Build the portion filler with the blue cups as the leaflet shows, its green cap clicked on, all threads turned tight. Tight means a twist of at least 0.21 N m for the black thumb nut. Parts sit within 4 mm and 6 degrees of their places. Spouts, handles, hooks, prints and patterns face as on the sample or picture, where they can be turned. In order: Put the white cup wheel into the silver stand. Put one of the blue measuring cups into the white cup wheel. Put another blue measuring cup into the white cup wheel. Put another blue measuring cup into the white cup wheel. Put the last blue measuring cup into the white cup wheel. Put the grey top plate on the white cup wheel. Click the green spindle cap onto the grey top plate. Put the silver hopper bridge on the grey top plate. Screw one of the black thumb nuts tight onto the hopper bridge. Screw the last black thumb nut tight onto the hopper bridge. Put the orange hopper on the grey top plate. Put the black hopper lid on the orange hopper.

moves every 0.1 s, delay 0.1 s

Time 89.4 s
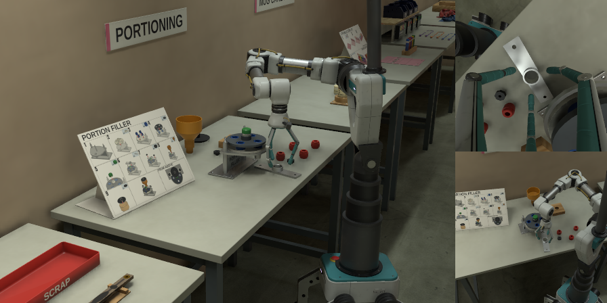C520 R552717815500600500401500513073t500457700i538522700m463521700e536635901

R500513499t500505500i495498500m505498500
R501511499t500505500i495498500m505498500
R501508499t500505500i495497500m505497500
R501504499t500505500i495497500m505497500
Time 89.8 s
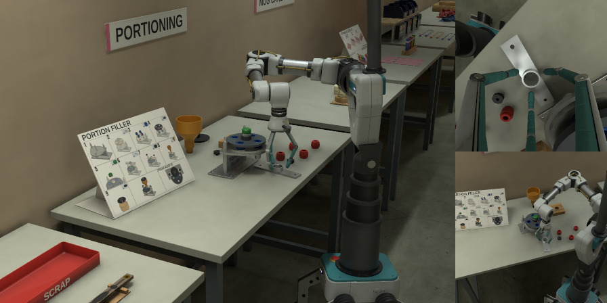C520 R551720815500600500401500513062t500463700i532519700m468519700e536637901

Rt500505500i495497500m505497500
Rt500506500i495497500m505497500
Rt500506500i495497500m505497500
Rt500506500i495497500m505497500
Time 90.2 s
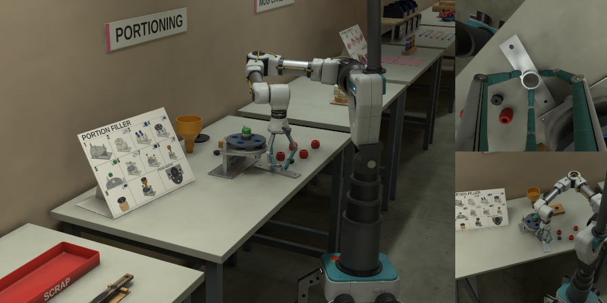C520 R551721815500600500401500513048t500470700i526515700m474515700e536638901

Rt500501500i495497500m505497500
Rt500502499i498499499m503498499
Rt500512496i487492495m514492495
Rt500521493i475486490m525486490
Rt500527492i468481487m532482487
Rt500525492
